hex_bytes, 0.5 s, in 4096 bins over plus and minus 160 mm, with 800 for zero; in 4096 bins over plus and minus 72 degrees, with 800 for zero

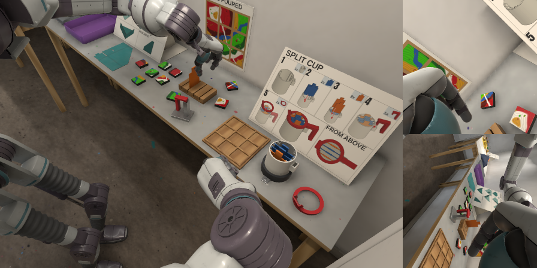R 79 511 304, 47 70 53, -69 -8 72, 25, tips 21 26 153, 22 90 155, 9 55 93. L 21 577 820, -13 98 15, -78 0 -62, 25, tips 21 -26 153, 22 -90 155, 8 -54 93. Base. Camera 746, 0 76 65, 100 0 0

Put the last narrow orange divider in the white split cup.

800800800800800800C968008008008008008008008008004437679027C17FD6CAC97800800800800800800800800800800800800
